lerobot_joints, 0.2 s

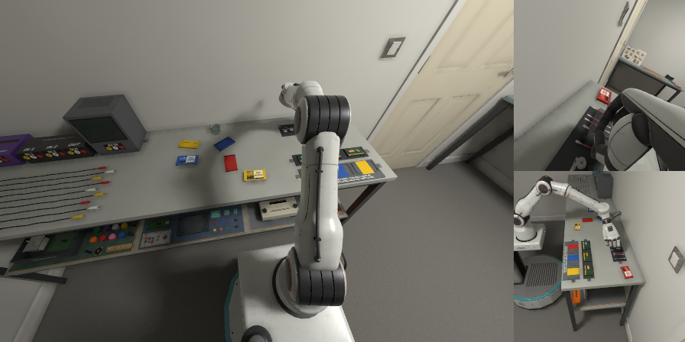R joints 10 39 77 -69 61 92, 781 -271 38, 22 -11 -97, 8 -99 13, 0, tips 25 59 154, 27 74 156, 9 64 89, -15 61 79, -31 60 72. Torso joints 376. Base. Camera 17 143 636, 62 -10 -78, -16 -99 0
{"j1.pos": 10.3, "j2.pos": 39.2, "j3.pos": 76.8, "j4.pos": -69.3, "j5.pos": 60.8, "j6.pos": 92.0, "grip.pos": 0, "thumb_x.pos": 24.5, "thumb_y.pos": 58.8, "thumb_z.pos": 154.3, "index_x.pos": 27.1, "index_y.pos": 74.4, "index_z.pos": 156.2, "middle_x.pos": 9.3, "middle_y.pos": 64.4, "middle_z.pos": 88.9, "ring_x.pos": -14.6, "ring_y.pos": 60.9, "ring_z.pos": 79.2, "little_x.pos": -31.4, "little_y.pos": 59.7, "little_z.pos": 72.2, "t1.pos": 375.6, "forward.pos": 0.0, "left.pos": 0.0, "turn_left.pos": 0.0}

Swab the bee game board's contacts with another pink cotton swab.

{"j1.pos": 9.7, "j2.pos": 42.9, "j3.pos": 71.3, "j4.pos": -68.5, "j5.pos": 66.0, "j6.pos": 90.1, "grip.pos": 0, "thumb_x.pos": 26.2, "thumb_y.pos": 68.9, "thumb_z.pos": 148.8, "index_x.pos": 28.6, "index_y.pos": 65.9, "index_z.pos": 151.7, "middle_x.pos": 9.3, "middle_y.pos": 63.8, "middle_z.pos": 88.8, "ring_x.pos": -14.9, "ring_y.pos": 61.0, "ring_z.pos": 79.1, "little_x.pos": -30.5, "little_y.pos": 59.2, "little_z.pos": 72.6, "t1.pos": 375.6, "forward.pos": 0.1, "left.pos": 0.1, "turn_left.pos": 0.0}
